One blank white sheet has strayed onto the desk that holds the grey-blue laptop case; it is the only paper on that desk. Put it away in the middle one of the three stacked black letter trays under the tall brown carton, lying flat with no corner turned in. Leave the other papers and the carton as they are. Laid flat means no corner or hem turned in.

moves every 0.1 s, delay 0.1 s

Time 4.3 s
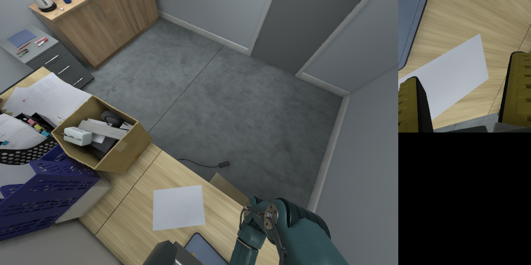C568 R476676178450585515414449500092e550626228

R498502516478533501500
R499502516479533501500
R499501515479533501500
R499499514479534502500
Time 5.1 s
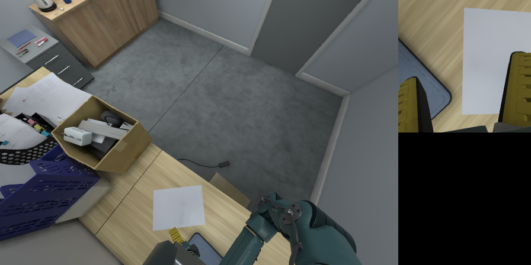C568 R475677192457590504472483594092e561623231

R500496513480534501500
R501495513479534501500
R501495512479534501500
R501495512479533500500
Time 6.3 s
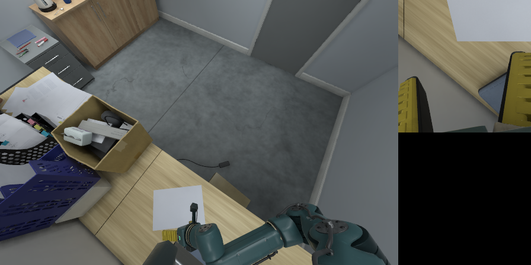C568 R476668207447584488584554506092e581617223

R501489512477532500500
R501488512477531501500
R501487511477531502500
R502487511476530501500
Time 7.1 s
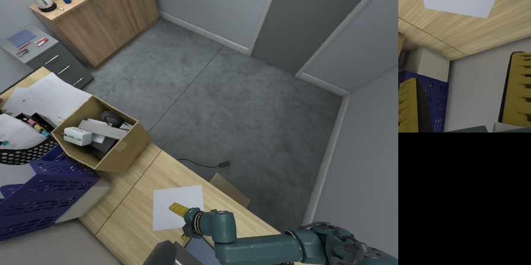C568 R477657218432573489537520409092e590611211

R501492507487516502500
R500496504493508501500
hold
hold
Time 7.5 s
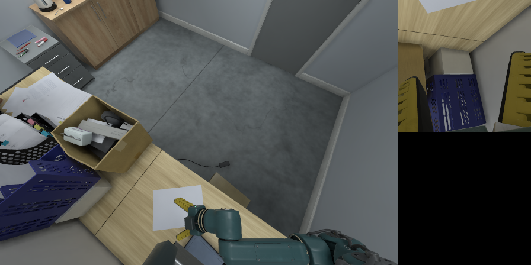C568 R477653221427568491512500401092e592609207

hold
R500504500e500506500
R500511500e500513500
R500518500e500519500
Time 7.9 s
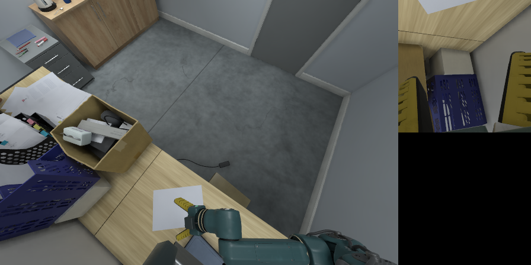C568 R477653221427568491512500401092e592609207

R500524500e500522500
R501528500e500524500
R500527500e500523500
R500521500e500521500
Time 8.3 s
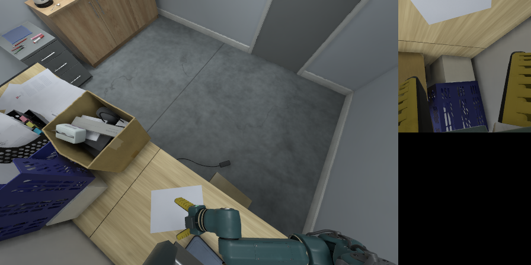C568 R478655221427568491512500401092e592608207

R500520500e500521500
R500521500e500522500
R500520500e500522500
R500516500e500521500
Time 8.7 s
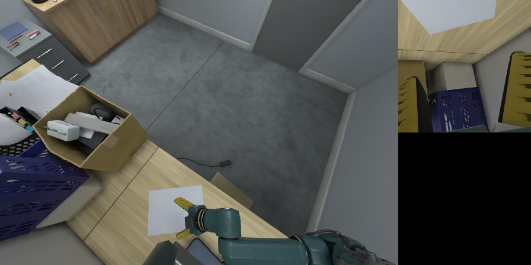C568 R477654221427568491512500401092e592608207

R500510500e500515500
hold
hold
hold
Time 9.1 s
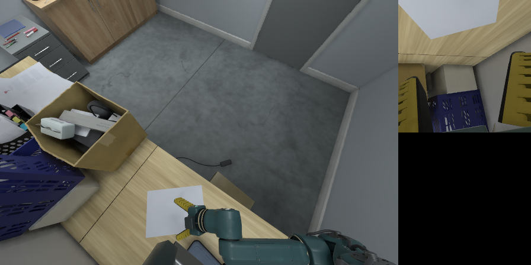C568 R477653221427568492512500401092e592610207

hold
hold
R496513500
R491526499500500499500
R487537498
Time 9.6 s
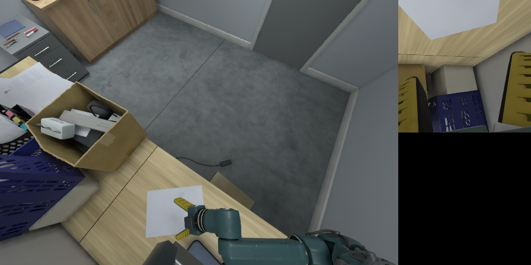C568 R477655221427568491512500401092e591610207

R486544498500501499500
R486545498500501498500
R487543499
R489539499500500499500
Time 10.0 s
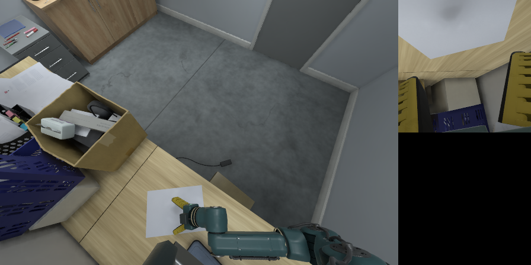C568 R471673220429570492511500401092e584617210

R492534499
R495528499
R498523500501500499500
R500518500
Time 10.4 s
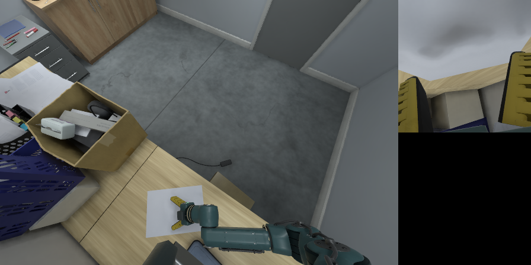C568 R467690219429570492511500401092e576623210

R500512500
R500506500
hold
hold
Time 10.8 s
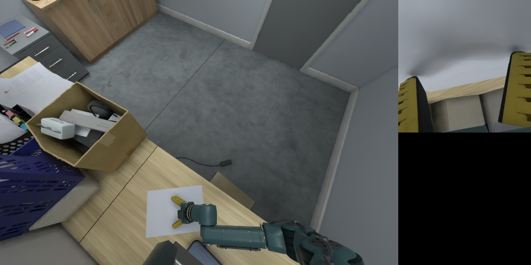C568 R467694219430571492511500401092e575623210

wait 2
R500501501
R500502501
R500502500
R502501504
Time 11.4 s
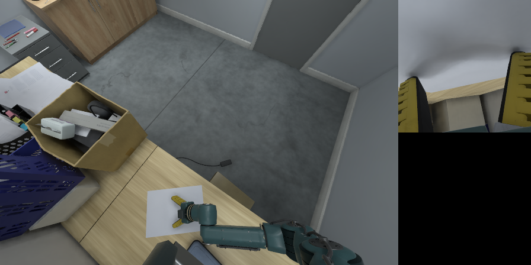C568 R467695220430571492511500401092e574624210

R504501512500499500500
R505502520500498500500
R507502526500497500500
R509502529500497500500
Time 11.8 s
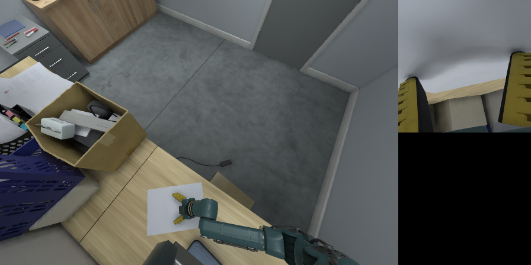C568 R468695224430571491512500401092e573624204

R509502530500497499500
R509503531500497499500
R509503531500497499500
R510503531500497499500
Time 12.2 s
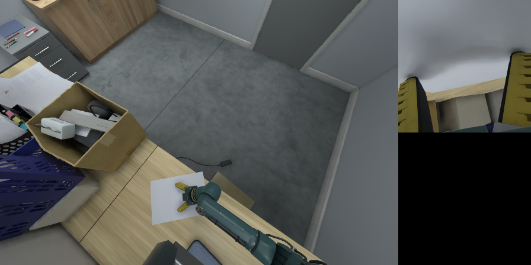C568 R472695239430570488517500402092e558627194

R510503531500497499500
R510503531
R510503530500498498500
R509503527500497498500
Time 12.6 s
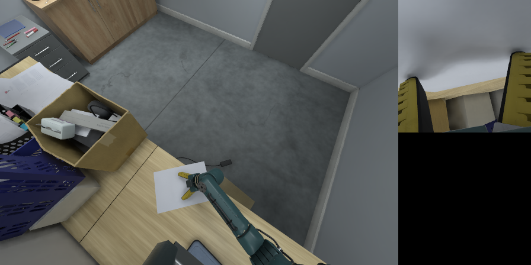C568 R476695253430570485521500402092e548630198

R507503521
R505503513500499499500
hold
hold
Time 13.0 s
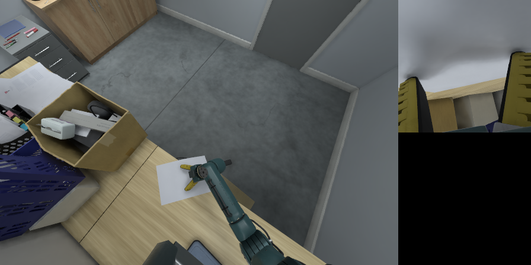C568 R478695260431570483524500403092e544631203

hold
hold
hold
R505492500504498501500
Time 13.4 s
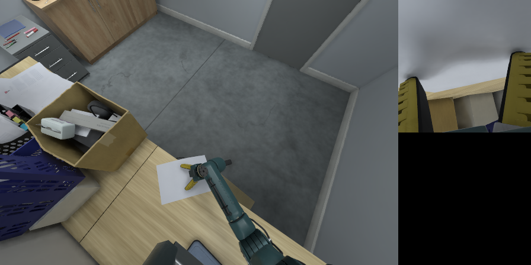C568 R478695261431570483524500403092e544631203

R510481501508495504490
R516472503513492507475
R522468506517489509500
R529474507520486511500
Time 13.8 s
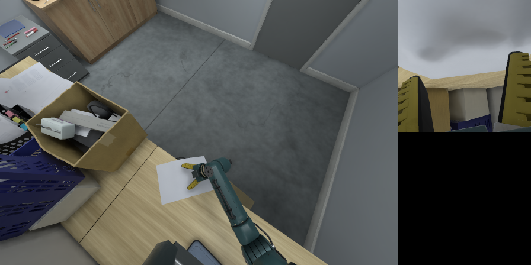C568 R484686262427567487532517407079e545630197

R533483508522485513500
R535490508523485513500
R536494508523485513500
R536496509522484513500
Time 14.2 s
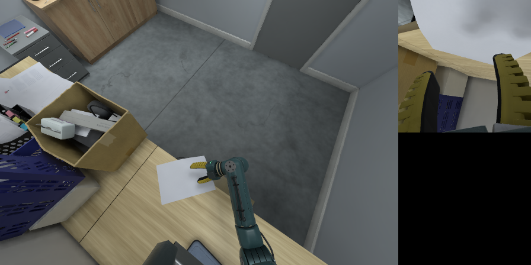C568 R496679264419557491543549424067e541630195

R535499509522484513500
R534504508523484513500
R531509506523485513500
R525518506522485512500
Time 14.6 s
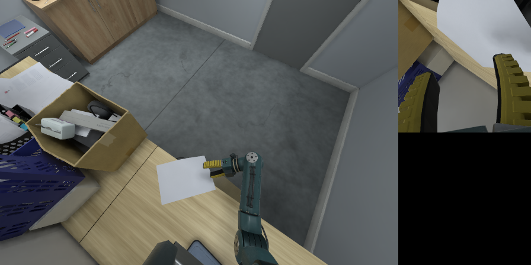C568 R512678268411543489544580458067e539631205

R519528505521486511500
R510534503517488509500
R502537500513491507500
R499531499510494504500
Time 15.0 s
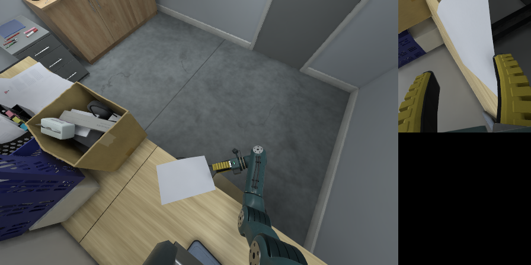C568 R520689270407531482533594493067e545631222

R499522499507496502500
R499512499504497500500
R500504500
hold
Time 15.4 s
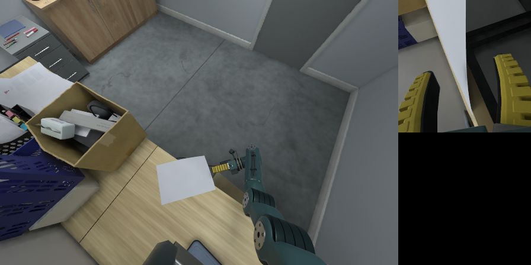C568 R520699270406528479527596506067e549628235

hold
R495500500500500500500
R490499498
R485498497500499501500
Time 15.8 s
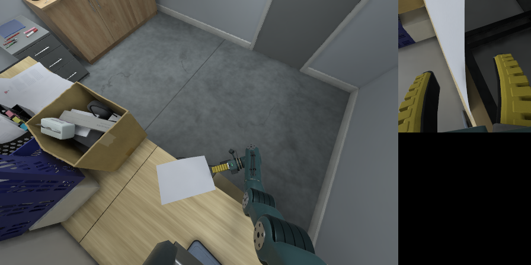C568 R519699270407529479528596506067e549628234

R483498497
R482497498500499500500
R483497496
R486498497
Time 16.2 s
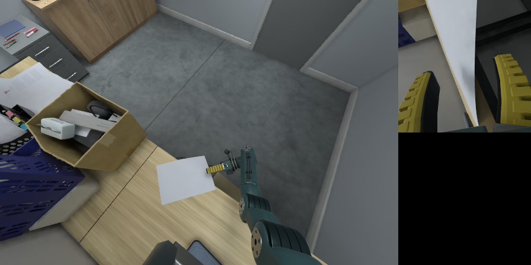C568 R512698268407528477527596507067e545630230

R490499498500500501500
hold
hold
R500500500500500500460
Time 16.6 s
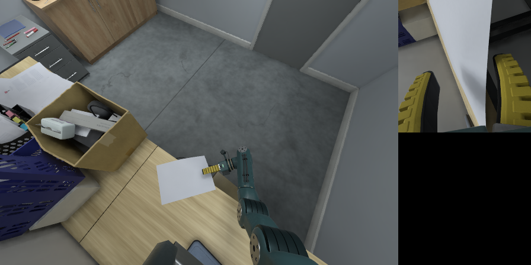C568 R507698267407528477527596507067e544631227

R500500500500500500460
R500500500500500500460
R500500500500500500460
R500500500500500500460
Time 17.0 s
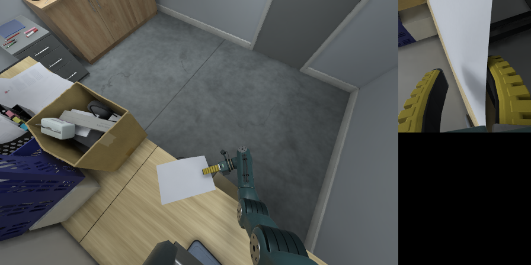C568 R507698267407528477527596507041e544631227

hold
hold
hold
hold
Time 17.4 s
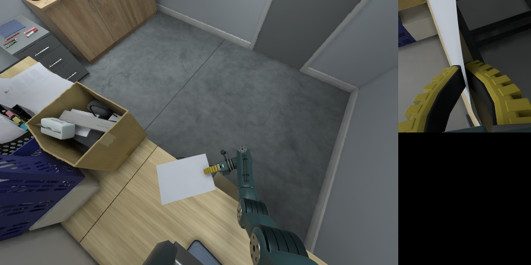C568 R507698267407528477527596507000e544631227

hold
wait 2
R503489501500501499500
R506477502500503497500
R508467502500506496500
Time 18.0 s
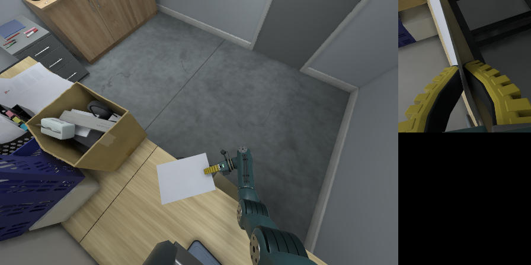C568 R508696268407528477527596507000e543631225

R509459503499507496500
R510456503499507497500
R511456504500507497500
R510456505500507496500
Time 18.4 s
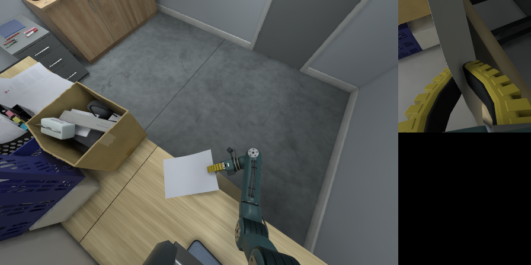C568 R513677269407535488535593503000e540631208

R509456507499507496500
R508456512499507497500
R507456517499507497500
R505457522499507496500
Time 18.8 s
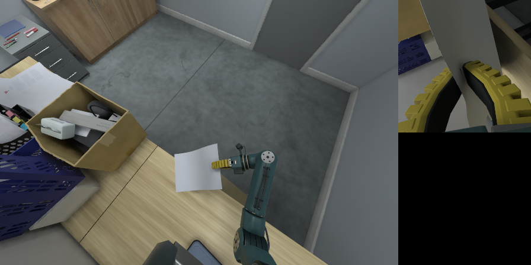C568 R516660272409541496541591498000e538630205

R503459525500507496500
R501461529500507496500
R500463532500507496500
R500464535500507497500
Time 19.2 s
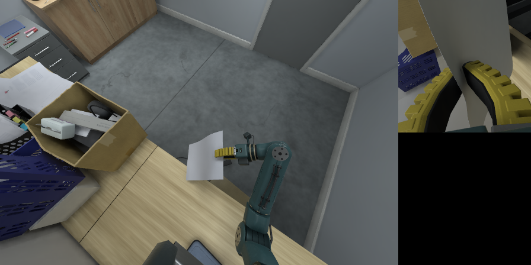C568 R518639285413548507548587492000e541628213

R499466536499507497500
R498467538500507496500
R496468540500506496500
R496470541500506496500
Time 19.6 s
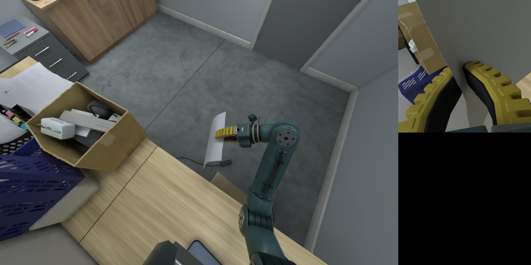C568 R518626299416553514551585487000e544626224

R496470542500507496500
R495471542500507497500
R495471543500507497500
R495471542500506496500
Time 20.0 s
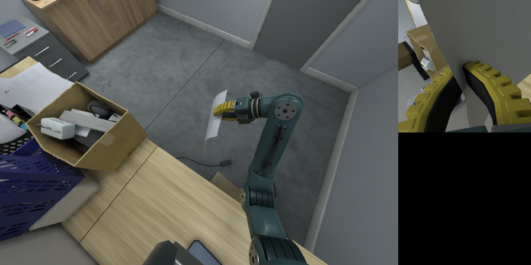C568 R515611320422558522555581481000e545616247

R495471542501506496500
R496472543501507496500
R496473541500507496500
R497478533500505497500
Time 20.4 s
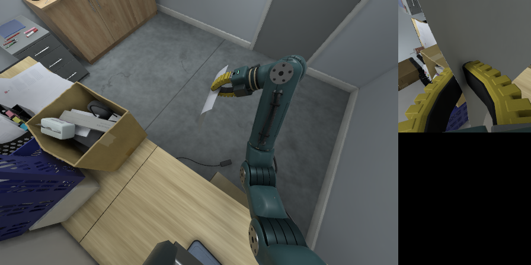C568 R514600337427562528557579476000e543607259

R498485523500504498500
R499493512
R499498504501501499500
R501501500
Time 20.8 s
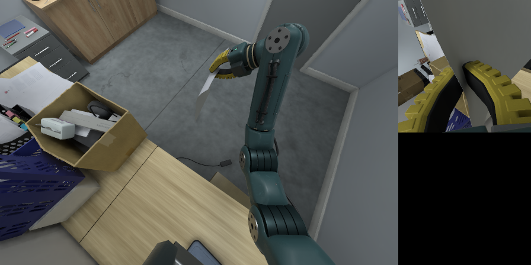C568 R512592348430564531558577473000e541598268

hold
hold
hold
hold
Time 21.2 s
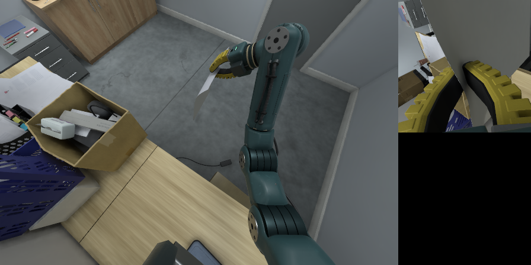C568 R512592348431565532559576473000e541598268

hold
hold
hold
B502500500
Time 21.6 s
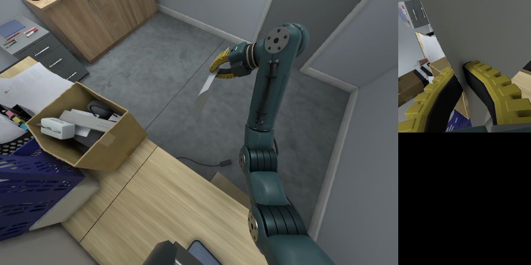C568 R513592348431565532559576473000e541598268

B506500500
B511500500
B515500500
B519500500
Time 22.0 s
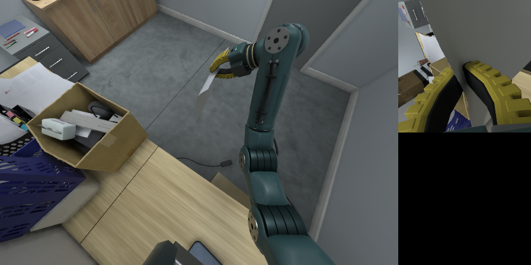C568 R513592348431565532559576473000e541598268

B523500499
B527500499
B531500499
B535500500
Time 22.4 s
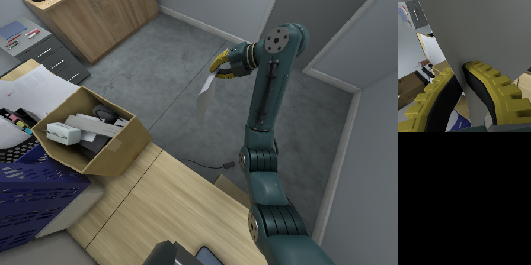C568 R513592348431564532559576473000e541598268

B539500500
B542500499
B546500499
B549500499
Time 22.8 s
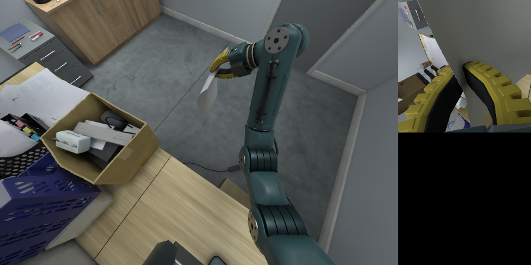C568 R513592348431564532559576473000e541599268

B552500499
B555500499
B558500499
B561500499
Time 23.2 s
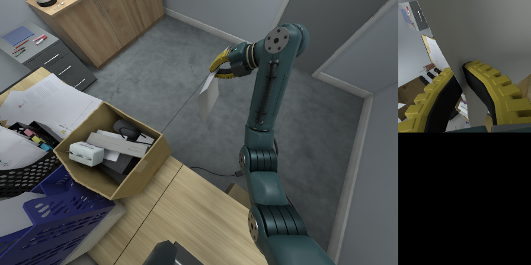C568 R513592348431564532559576473000e541598268

B564501499
B566501499
B567500499
B568500499
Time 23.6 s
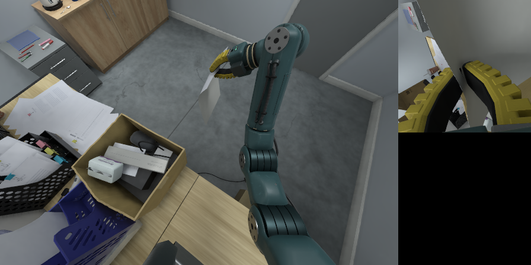C568 R512593348431564532559576473000e541599268

B570501499
B572501499
B573500498
B573500498
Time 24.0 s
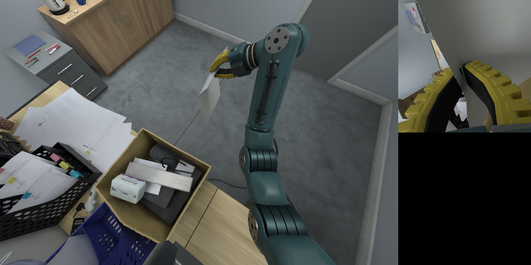C568 R512593348431564532559576473000e541598268

B573501499
B573502499
B574501499
B574500499
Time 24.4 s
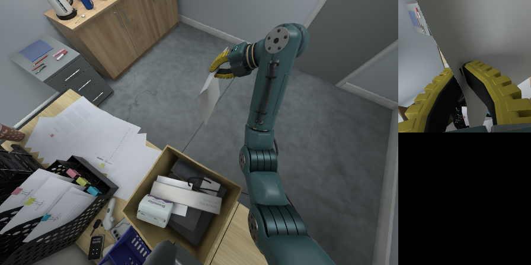C568 R513592348431564532559576473000e541599268

B573501499
B571502499
B570501498
B570501498
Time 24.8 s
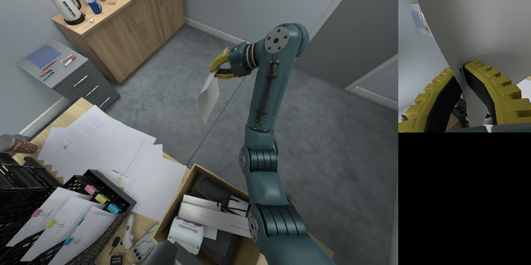C568 R512592348431564532559576473000e538599270

B568502499
B566501499
B564501499
B562502499
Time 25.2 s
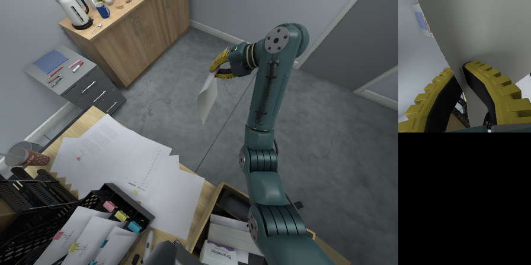C568 R512593348431565532559576473000e541599268

B559501499
B556501499
B553502499
B551501499
